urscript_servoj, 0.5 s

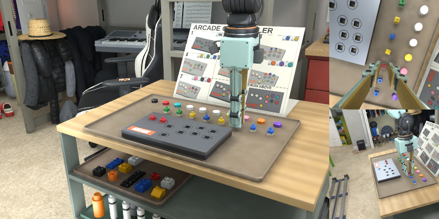R joints -3 57 91 0 33 -94, 887 38 38, 0 0 -100, 99 12 0, 25. Torso joints 150. Camera 35 -286 418, 77 53 -36, 55 -83 -4
servoj([-0.0453, 0.9882, 1.5842, -0.0030, 0.5717, -1.6440])
rq_move(219)
set_torso([0.150])

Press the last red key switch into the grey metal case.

servoj([-0.0453, 0.9785, 1.5871, -0.0029, 0.5778, -1.6438])
rq_move(255)
